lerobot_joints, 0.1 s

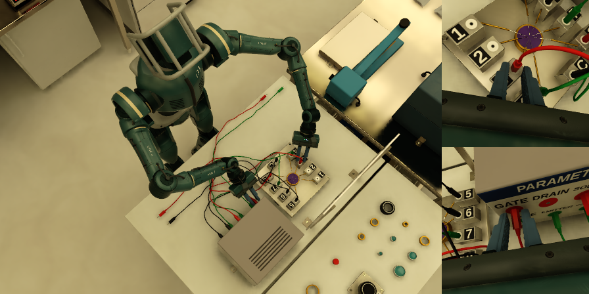R joints 90 20 -118 97 32 -63 -75, 578 -65 118, 75 1 -67, 0 -100 -1, 20. L joints 70 51 -93 77 113 -35 -46, 584 233 71, 39 -54 -75, -81 -59 0, 20. Torso joints 491. Base. Camera 786 -447 1783, -27 25 -93, 69 72 -1
{"right_j1.pos": 90.2, "right_j2.pos": 20.4, "right_j3.pos": -118.1, "right_j4.pos": 97.2, "right_j5.pos": 31.6, "right_j6.pos": -62.8, "right_j7.pos": -75.3, "right_grip.pos": 18, "left_j1.pos": 70.4, "left_j2.pos": 51.4, "left_j3.pos": -93.2, "left_j4.pos": 77.5, "left_j5.pos": 112.9, "left_j6.pos": -34.6, "left_j7.pos": -46.4, "left_grip.pos": 18, "t1.pos": 491.2, "forward.pos": 0.0, "left.pos": 0.0, "turn_left.pos": 0.0}

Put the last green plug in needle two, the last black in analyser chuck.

{"right_j1.pos": 91.8, "right_j2.pos": 22.1, "right_j3.pos": -117.7, "right_j4.pos": 101.3, "right_j5.pos": 32.2, "right_j6.pos": -65.3, "right_j7.pos": -74.8, "right_grip.pos": 18, "left_j1.pos": 72.1, "left_j2.pos": 54.8, "left_j3.pos": -93.9, "left_j4.pos": 81.6, "left_j5.pos": 110.9, "left_j6.pos": -35.7, "left_j7.pos": -44.3, "left_grip.pos": 18, "t1.pos": 491.3, "forward.pos": 0.2, "left.pos": 0.0, "turn_left.pos": 0.0}
